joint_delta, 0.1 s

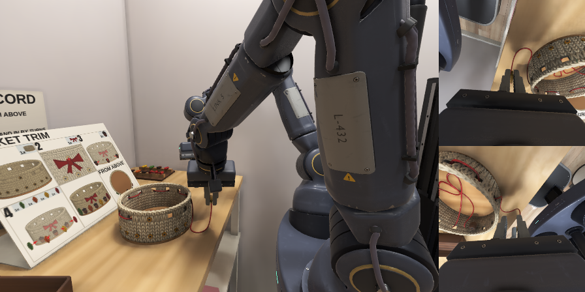R joints -7 25 17 99 -7 67 -93, 401 -59 114, -17 29 -94, -86 -51 0, 21. L joints -9 18 24 121 -12 36 -36, 355 -2 93, 11 -41 -91, 97 26 0, 7. Torso joints 402. Base. Camera 213 520 347, 22 -95 -20, -97 -23 1

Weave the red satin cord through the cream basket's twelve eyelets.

R511449496581562424580500 L500500499499499500501493 B500500500
